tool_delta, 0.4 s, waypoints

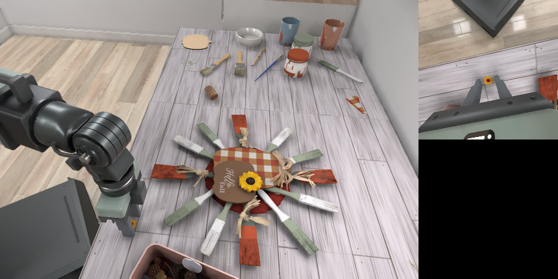R -158 575 307, 0 100 0, 9 0 100, 36. Camera 1350, 1 72 70, 100 -2 0

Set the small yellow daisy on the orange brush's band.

R500500502500500500497
